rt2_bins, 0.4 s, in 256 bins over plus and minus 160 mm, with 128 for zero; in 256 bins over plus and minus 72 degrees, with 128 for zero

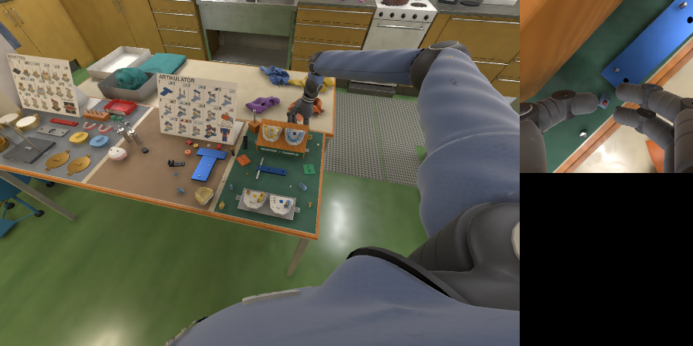R 897 -519 25, 6 17 -98, 99 14 9, 18, tips 0 -21 159, 15 20 160, -15 19 160. Base. Head -20 52. Camera 129 -34 780, 58 -21 -79, -34 -94 0

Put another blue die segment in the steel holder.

0 128 129 121 128 128 128 226 128 128 128 128 128 128 128 128 128 128 128 128 128 128
